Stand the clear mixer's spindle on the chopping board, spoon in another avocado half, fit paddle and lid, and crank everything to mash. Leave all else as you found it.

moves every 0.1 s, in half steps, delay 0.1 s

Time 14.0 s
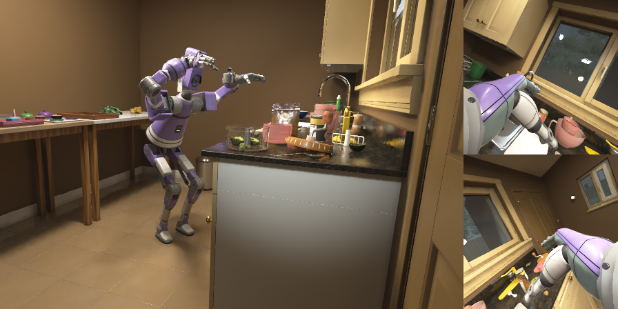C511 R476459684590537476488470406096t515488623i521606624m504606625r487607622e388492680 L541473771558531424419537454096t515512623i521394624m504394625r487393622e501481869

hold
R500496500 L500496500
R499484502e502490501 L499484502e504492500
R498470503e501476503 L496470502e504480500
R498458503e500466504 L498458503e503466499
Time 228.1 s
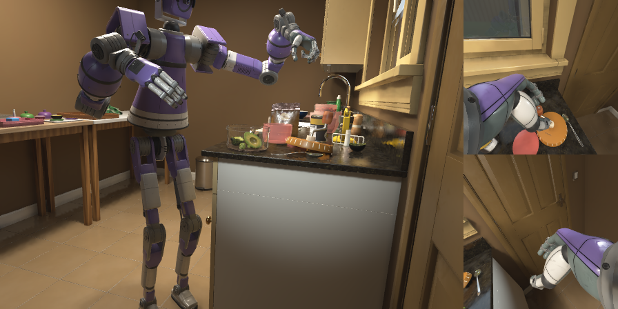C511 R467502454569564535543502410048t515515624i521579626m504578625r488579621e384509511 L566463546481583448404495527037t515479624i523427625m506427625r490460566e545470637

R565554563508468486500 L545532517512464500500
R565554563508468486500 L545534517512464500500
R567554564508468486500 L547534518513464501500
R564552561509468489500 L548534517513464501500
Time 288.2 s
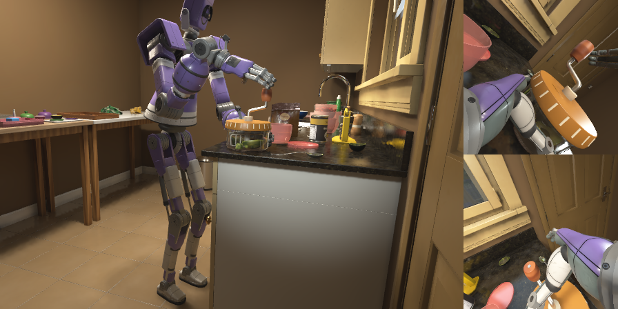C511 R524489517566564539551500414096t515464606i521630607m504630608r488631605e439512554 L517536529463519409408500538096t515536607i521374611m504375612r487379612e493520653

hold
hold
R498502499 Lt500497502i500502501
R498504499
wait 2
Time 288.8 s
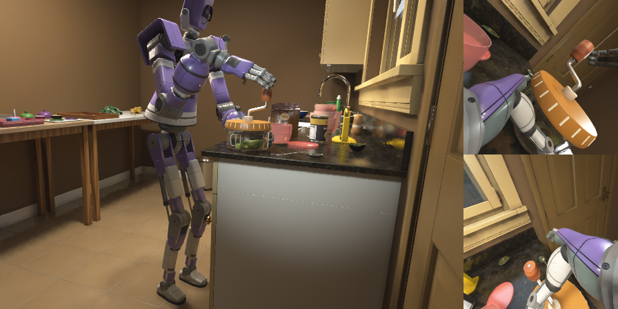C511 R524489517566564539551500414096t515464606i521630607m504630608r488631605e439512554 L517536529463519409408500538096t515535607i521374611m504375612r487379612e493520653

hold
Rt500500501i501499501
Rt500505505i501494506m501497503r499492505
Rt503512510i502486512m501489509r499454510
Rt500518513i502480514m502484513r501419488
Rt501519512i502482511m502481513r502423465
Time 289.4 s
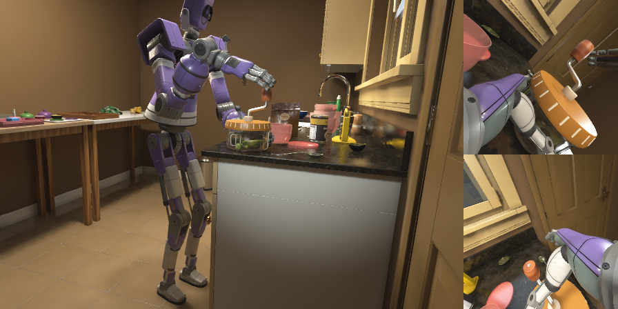C511 R524490517566564539551500414096t515468611i522625613m505627611r487617611e439512554 L517536529463519409408500538096t515535607i521374611m504375612r487378612e494520653

Rt501513507i501488506m501485509r501456456
Rr500487471
Rt499503501r501498490
Rr501499494
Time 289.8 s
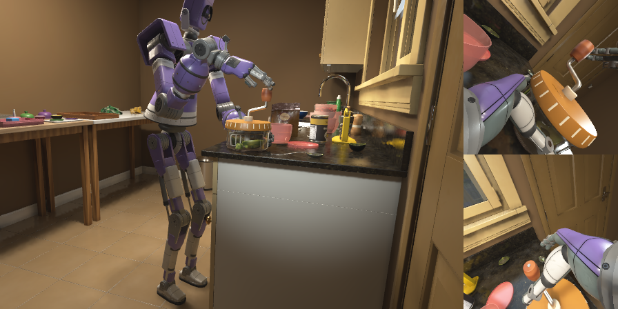C511 R524490517566564539551500414096t517487623i524607624m506607625r489541572e439512554 L517536529463519409408500538096t515535607i521374611m504375612r487378612e494520653

hold
hold
hold
hold
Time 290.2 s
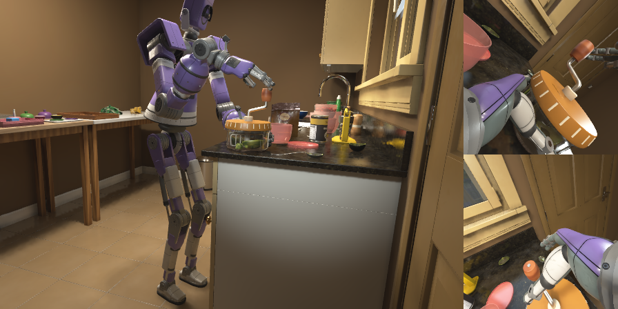C511 R524490517566564539551500414096t515488623i524606624m506606625r490540566e439512554 L517536529463519409408500538096t515535607i521374611m504375612r488378612e494520653

hold
Lt499498502i499502501m501501501r500503502
hold
hold
Lt499497502i500503502m500502501r500504502
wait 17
R507508504t500508501i500492501m500497500 Lt500498501i500502501r499503501
R516516509t500514501i500486501m500491500 Lt500499500i500501500m500501500r500501500
R521522512t500516501i500485501m500488500 Lt500500501i500500501m501500500r501500500
R521522512t500513500i500487500m500488500 Lt500500501i500500501m500500501r500500501
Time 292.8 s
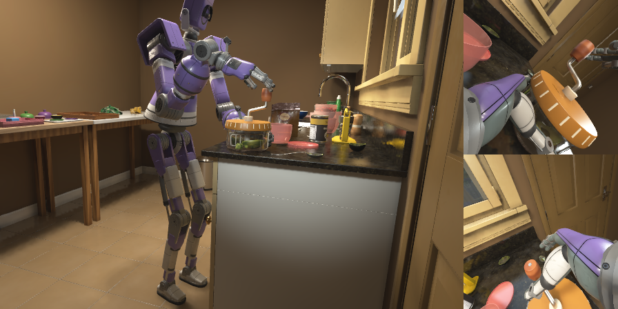C511 R525491518566564539551500414090t515495624i524598625m506603625r490540566e439513555 L517536529463519409407500538096t515535608i521374611m505375613r488379613e493520653

R521520512t500507500i500489500m500488500 Li500501500m499500500r499501500
R516518512t500507500i500494500m500488500 Lt500497501i500503501m499501500r499503501
Rt500507500i500498500m500499500
R503504502t500518499i500494500m500496500r500501498 Lt500496502i500503502m500502501r500501500
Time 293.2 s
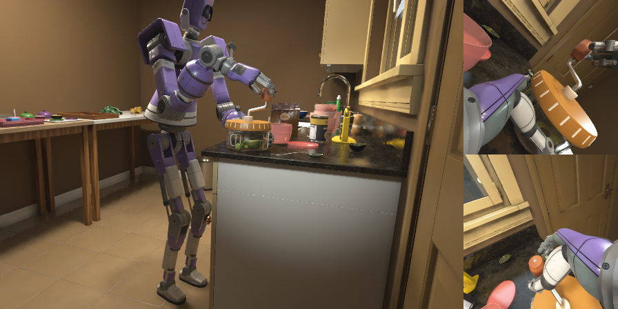C511 R529495520566564539551500414062t515508624i524583625m506587625r490540566e441515558 L517536529463519409408500538096t515535609i521374610m504375613r488378612e494520653

Rt500501500i500498500m500497500r500501500
Rt500508499i500494500m500492499r500500499 Lt499495504i500505503m500503502
Rt500498500i500498500m500499500r500500501 Lt499496503
Rt500503500i500495500m500495500 Lt499498501i500503502m500502501
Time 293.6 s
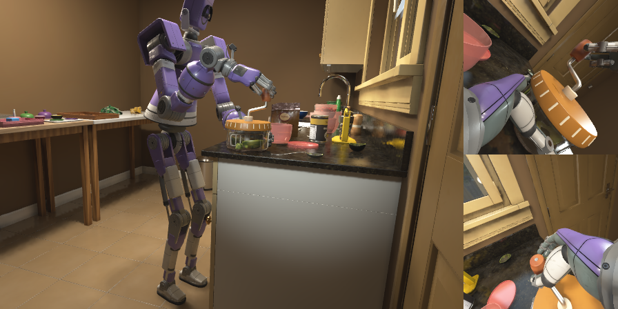C511 R530496520566564539551500414049t515517624i524580625m506582625r490541565e441515558 L517536529463519409408500538096t516534609i521374611m504375613r488378612e494520653

Rt500502500i500495500m500496500r500500501 Lt499500500
Lm500501500
Rt500503500i500495500m500495500 Lt499499500i500502501
Ri500495500 Lt500499500
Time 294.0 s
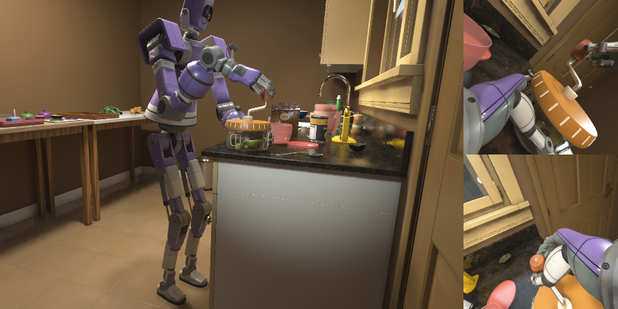C511 R530496520566564539551500414040t515520624i524574625m506577625r490540566e441515558 L517536529463519409408500538096t515534609i521374611m504375613r488378612e493520653

Rt500502500m500496500 Lr500500501
Rt500502500i500495500m500496500 Lt500499501r500499500
Rt500503500i501500500m500496500 Lt500498502r500501501
Rt500498500i500501500m500496500
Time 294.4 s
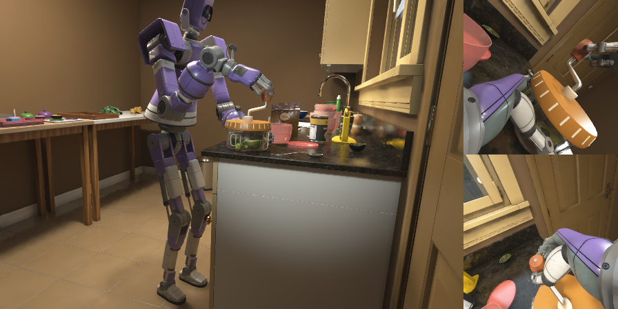C511 R530496520566564539551500414034t515522624i524569625m506573625r490540566e441515558 L517536529463519409408500538096t515535608i521374611m504375613r488377612e493520653

Ri500501500m500496500
Rm500496500 Lt499499500i499502501
Rm500496500
Rm500495500
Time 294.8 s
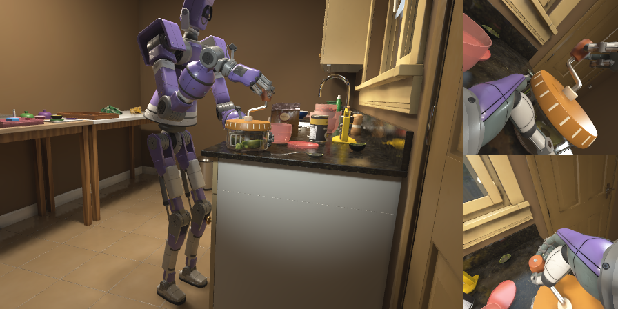C511 R530496520566564539551500414034t515521624i524570626m506568625r490540566e441515558 L517536529463519409408500538096t515534609i521374611m504375613r488378612e494520653

Rt500508499i499495499m500497499
Rt502525494i498487497m500490496r500500497 Lt500498501i500502501
Rt504539486i498481494m500484492 Lt500498502
Rt504541483i498481493m499481490r500500497 Lt500497502i500503502
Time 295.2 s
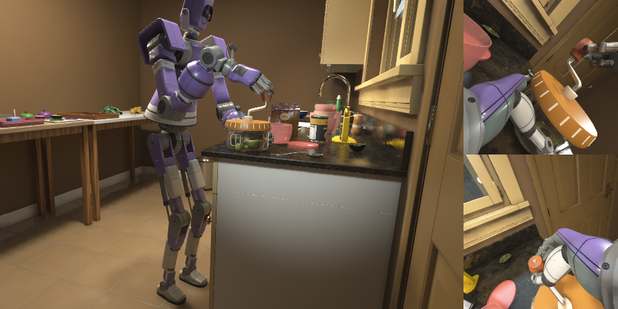C511 R530496520566564539551500414029t515522624i523567625m506566625r490540565e441515558 L517536529463519409408500538096t515535608i521374610m504375613r487378612e494520653

Rt504541483i498479493m499480491r500500497 Lt500496502i500504502m501502501r500502501
Ri497479493m499480491 Lt500498501i500503502
Rr500500497 Lt500499501m500501501
Rt504541482r500501497 Lt500497502i500504502m500502501
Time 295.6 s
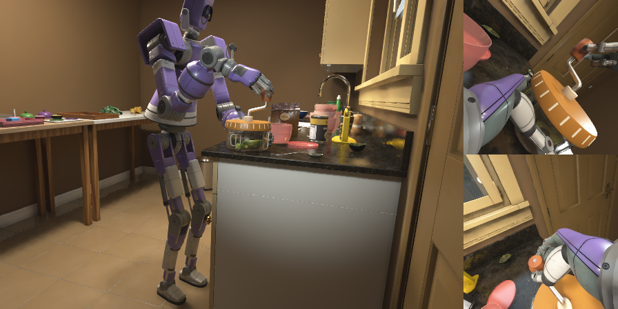C511 R530496520566564539551500414026t516524624i525566625m506565624r490541561e441515558 L517536529463519409408500538096t515534608i521374611m505375613r487378612e494520653

Lt500497502
Rr500501497 Lt500498501i500503502
hold
Lt500499501
Rr500501499
hold
Li500502501m500501500
R497500494
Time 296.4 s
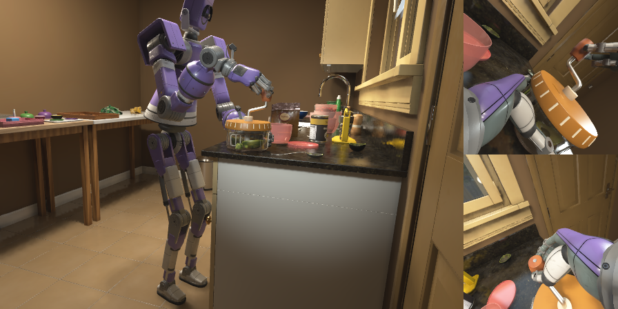C511 R530496520566564539551500414026t516524624i524566625m506564624r490543556e441515558 L517536529463519409407500538096t515534609i521374611m504375613r487378612e493520653

R480500458 Lt500499500
R457500426 Lr500501500
R423500430 Li500501501
R398502461 Lt500498502i500501501
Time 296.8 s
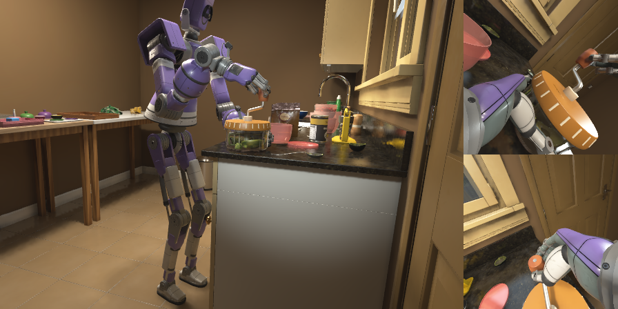C511 R524495511566564539551500414026t516524624i524566625m506565624r490543556e439513554 L517536529463519409408500538096t515535608i521375611m504376613r487379612e493520653

R389502507 Lt500495503i500502501
R400508548 Lt500498502i500499499m500497499r500494495
R428510588e445538554
R462516612e467540564 Lt500497503
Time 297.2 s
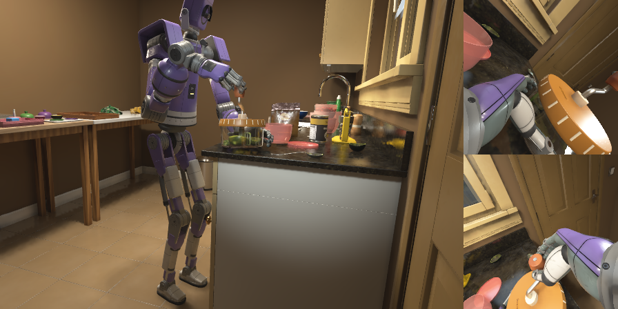C511 R505493510568564537550497413026t516526623i525567625m506568625r490543556e425515555 L517536529462519410408500539096t515535608i521377612m504376613r487378612e494520654

R510516617e497534561 Lr500498499
R550510605503498502500
R587510581
R608504542
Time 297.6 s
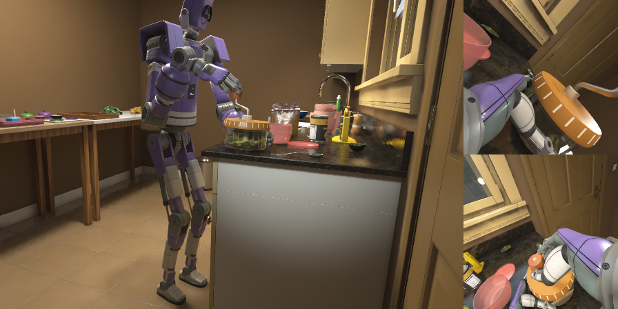C511 R503495532566564538550499414026t517526624i524567625m506566624r490543556e422522566 L517536529462519409408500538096t515532611i521375611m504373612r487373608e494520653

R610498495 Lt501500500
R597498457
R571500421
R538500399
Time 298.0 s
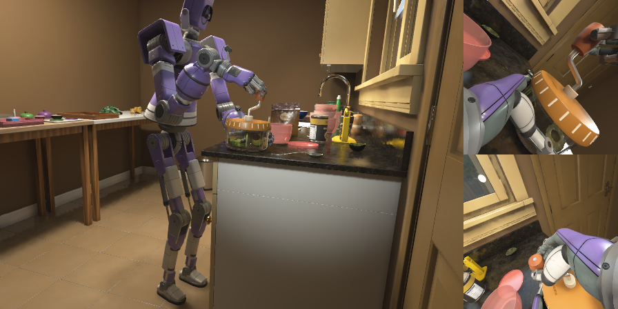C511 R525496533565565539551501414026t517526624i524567625m506566625r490543556e437519564 L517536529462519409408500538096t515533610i521375611m504373612r487373608e494520653

R493498394
R454498401
R419498432
R404500462
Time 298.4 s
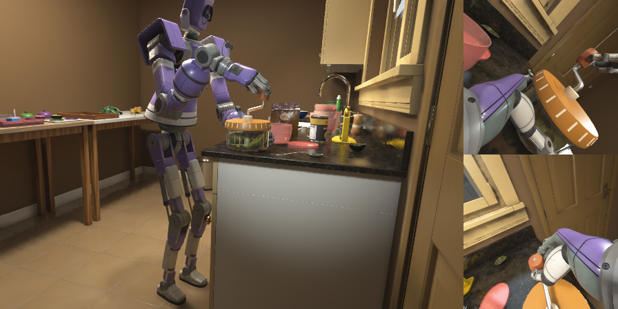C511 R526495513566564540551500414026t517526624i524567625m506566625r490543556e439513554 L517536529462519409408500538096t515533610i521374610m504373612r487373608e494520653

R433502488
Rt502539482
hold
hold
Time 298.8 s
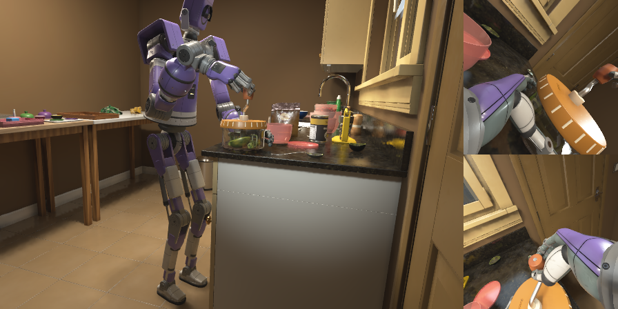C511 R512495507567564538550499414026t516526624i525567625m506567625r490543556e430513553 L517536529462519409408500538096t515533610i521374611m504373612r487373608e494520653

hold
Lt500499500
L498500499t500502497i500496497m500497497r500497497
R502504501 L493500496t500503495i500496496m500496496r500496496
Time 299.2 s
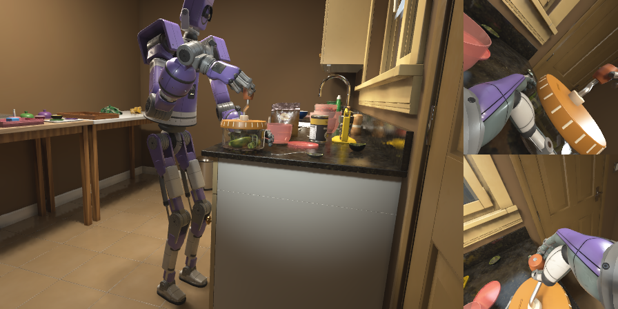C511 R512495507566564538550499414026t516526624i525567625m506567625r490543556e430513552 L517536529462519409408500538096t515534609i521374611m504373612r487373608e494520653

R504506498 L487500490
R503504495 L484500488t501502497
R503502495 L485500486e488496488
R502500497 L486500487e493496489
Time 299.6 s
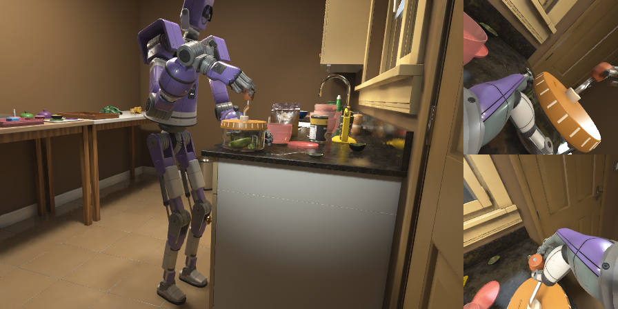C511 R513495506566564539551500414026t516526624i524567625m506566625r490543556e430513552 L515536528462519409408500538096t514537605i521371607m504369608r487369604e492520652

R504500498 L489498491t502500500e492498490
L494500494e493500496
Le497500498
hold
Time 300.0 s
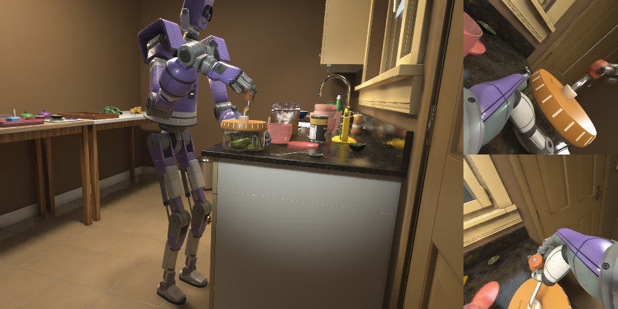C511 R513496505566564539551500414026t516526624i524567625m506566625r490543556e430512552 L513536526462519409408500538096t515537605i521371607m504369608r487369604e491520651

Lt501499501i500504504m500504504r500504504
Lt500499501i500509508m500510508r500510508
Li500511509m500513510r500512510
Li500499499m500512509r500512509
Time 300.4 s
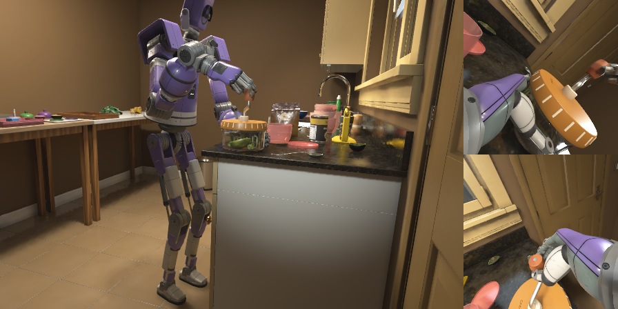C511 R513495505566564539551500414026t516526624i524567625m506566625r490543556e430512551 L513536526462519409408500538096t515537605i521374611m504375613r487375610e491520650

Rt501539482i497479492 L498500499t500494505i499502500m499499498r500502502
hold
Lt500494505i500503501r500499499
R500500500 Lm500501499r500501500
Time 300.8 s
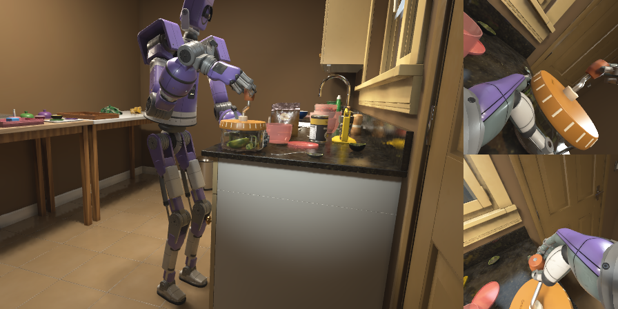C511 R513495505566564539551500414026t516526624i525567625m506566625r490543556e430512551 L513536526462519409408500538096t515536607i521375611m504375614r487379613e491520651

Lt501496502
Lt501497502i500502502r500502501
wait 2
Li499503501
R486500501 Lt500498501
R447500504e471510511 Lr500501500
R415500515e448518521
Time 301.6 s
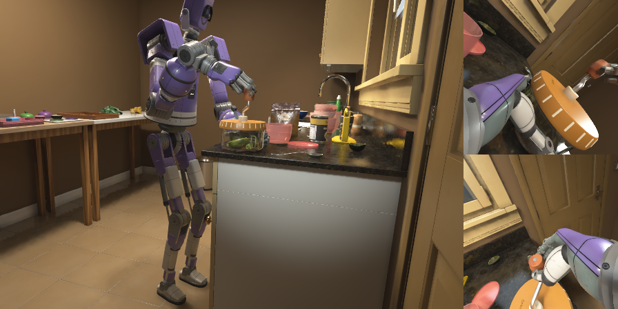C511 R512495505566564539551500414026t516526624i525567625m506566625r490543556e430513551 L513536526462519409408500538096t515535607i521376611m504376613r487379613e491520651

R413502549e441528537 Lt500495503i500501501
R434506584e450536554
R472504607 Lt500496503
R514502610 Li501502501
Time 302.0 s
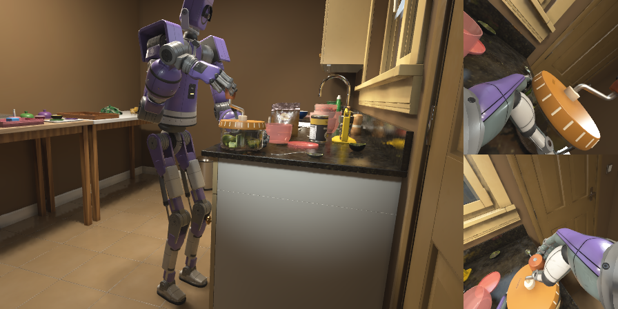C511 R496495514566564538550500413026t515526624i525567625m506567625r490543556e419518559 L513536526462519409408500539096t515534608i520376611m504376613r487380613e491520651

R557502593 Lt499499501i501503502
R586502567 Lt499499501i501504503m500501501
R605500527
R607498488 Lt500498501i501504502m500501501
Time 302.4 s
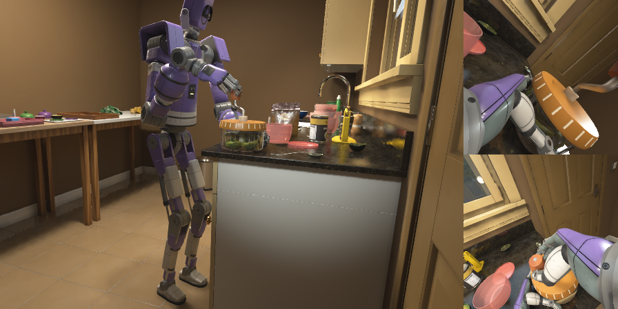C511 R505496533566565539550501414026t515526624i525567625m506567625r490543556e423522567 L513536526462519409408500538096t515533609i520377612m504377613r487380613e491520650

R591498447 Lt500498501i501504502m500502501
R565498417e554468460
R527498395e529466454
R488498393e501468454 Li501505503
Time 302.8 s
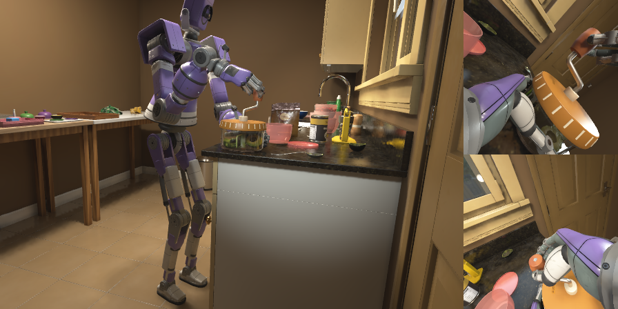C511 R524496524565565540551501414026t515526624i525567625m506566625r490543556e437517560 L513536526463519409408500538096t515533609i520377612m504378614r487380613e491520650

R445498403e472478461
R414500433 Lt500497503i500501501
R392502474 Lt500496503i499500500m500500501
R389506516 Lt500502499i500497499m500498500r500499500
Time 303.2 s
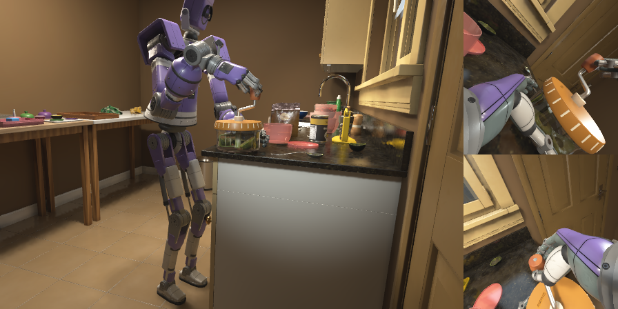C511 R516495505566564539551500414026t515526623i525567625m506567625r490543556e433512552 L513536526462519409408500538096t515531611i521381615m504379615r487380613e491520650

R404508557 Lt500498502i500502502m500503503r500504503
R432506588 Lt500493506i500503503m500504504
R468512611t503538483m499477489e472538564 Lt500489508i500505504m500505504r500505503
R499500590 Li500505504m500505504
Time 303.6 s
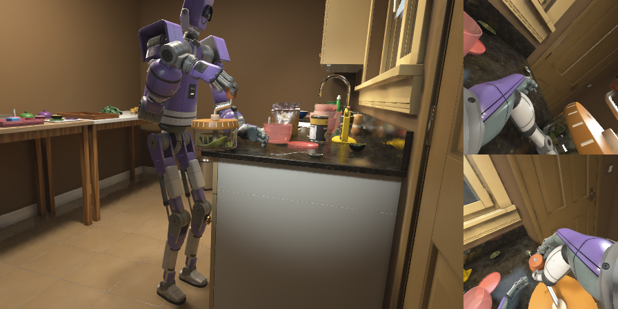C511 R497495514566564538550500414026t515526623i525567625m506567625r490543556e419518558 L513536526462519409408500538096t515528614i521381616m504380617r487383615e491520650

R507502548 Lt501490504i500507503m500505501r500501501
Lt502478506i500517505m500510502
Lt503465507i499523506m500513503
R498500499500500500500 L500500500500500500500t502474505i500515504m500509503
